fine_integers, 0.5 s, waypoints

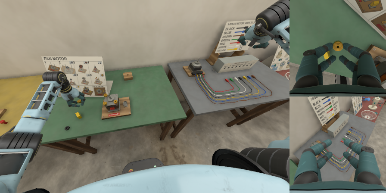R 523 -609 1239, 47 -67 -57, -82 -58 0, 28, tips 18 -22 131, 19 22 131, -19 22 131, -19 -23 131. L 558 358 901, 0 0 -100, 38 -92 0, 20, tips 19 19 131, 19 -18 131, -19 -12 129, -19 11 129. Base. Camera 127 -14 1444, 60 -10 -79, -17 -99 0
52280,-60877,123938,21850,-11323,11396,2821,1835,-2212,13084,1857,2229,13125,-1857,2222,13062,-1857,-2256,13084,55842,35751,90149,-30802,-6163,-62,2044,1857,1851,13082,1857,-1813,13091,-1857,-1185,12919,-1857,1113,12910,0,0,0

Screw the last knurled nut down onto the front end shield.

52289,-60915,123925,21870,-11360,11424,2794,1866,-2130,13072,1857,2222,13130,-1857,2255,13070,-1857,-2183,13071,56362,30952,94223,-26435,-17038,1,493,1857,1176,12885,1857,-876,12784,-1857,-757,12829,-1857,705,12819,-12,-22,-2
